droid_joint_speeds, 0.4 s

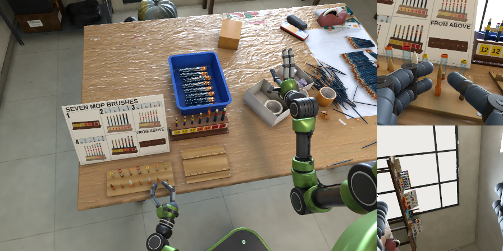R joints 25 5 131 0 -70 0, 598 -461 1160, 88 -41 26, -23 11 97, 126, tips 0 -75 146, 12 74 147, -12 74 147. L joints 15 -12 86 96 -72 -17, 543 162 818, 96 -27 0, -27 -96 0, 17, tips 0 18 146, 12 -17 147, -12 -16 147. Torso joints 583. Base. Camera 195 296 1912, 41 -32 -85, -57 -82 3

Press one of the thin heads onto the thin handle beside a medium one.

[0.00, 0.00, 0.00, 0.00, 0.00, 0.00, 0.00, 0.000, 0.000, 0.000, 0.000, 0.000, 0.000, 0.000, 0.000, 0.000, -0.09, 0.17, -0.27, 0.07, 0.07, -0.12, 0.87, 0.000, 0.000, 0.000, 0.000, 0.000, 0.000, 0.000, 0.000, 0.000, 0.000, 0.000, 0.000, 0.000]
